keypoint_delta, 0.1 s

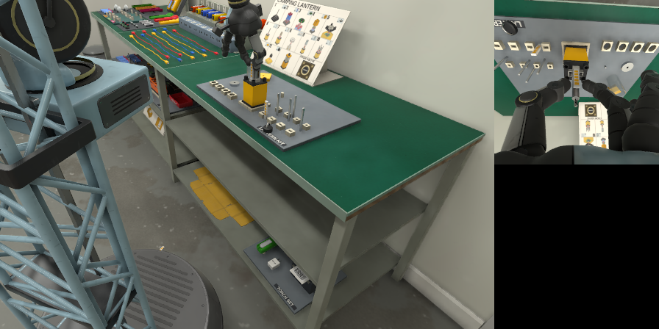R 21 321 979, 22 96 18, -56 -3 83, 20, tips 0 -23 175, 30 115 165, 0 21 178, -30 117 164. Camera 1288, 1 60 80, 100 -2 0

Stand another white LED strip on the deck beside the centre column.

R500496500503500496498500504t500500500i500509493m500500500r500508493
